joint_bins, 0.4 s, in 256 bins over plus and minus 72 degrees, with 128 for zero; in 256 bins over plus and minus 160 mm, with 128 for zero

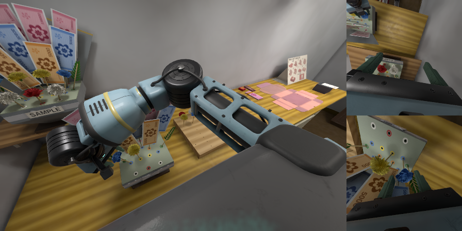R joints 108 -7 -107 90 -95 87 -116, 397 66 228, 30 -23 -92, -50 79 -36, 53. L joints 138 35 -107 53 -68 115 -162, 500 359 571, 0 1 -100, 1 100 1, 110. Torso joints 517. Base. Head -26 41. Camera 87 -36 650, 68 -33 -66, -43 -90 0

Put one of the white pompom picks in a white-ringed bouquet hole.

134 133 133 137 133 132 133 122 128 128 128 128 128 128 128 255 128 128 128 128 128 128
